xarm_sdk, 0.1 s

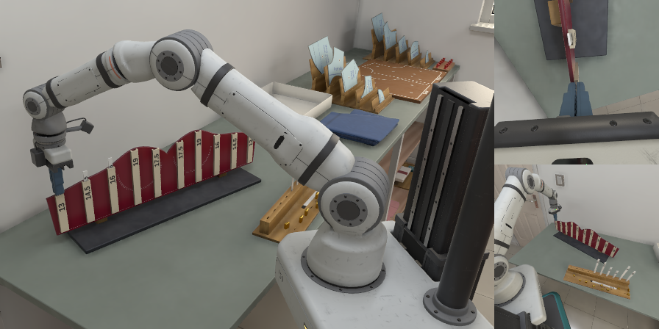R 618 -412 161, 1 -1 -100, -46 89 -1, 1. Base. Camera 461 682 768, -25 -85 -46, -97 26 4
arm.set_servo_cartesian([618.1, -411.9, 160.7, -179.5, 0.2, -152.9])
arm.set_gripper_position(6)
base.move(0.0, 0.0, 0.0)

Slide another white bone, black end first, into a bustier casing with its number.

arm.set_servo_cartesian([618.3, -411.9, 154.5, -179.9, 0.2, -152.9])
arm.set_gripper_position(0)
base.move(0.1, 0.0, 0.0)
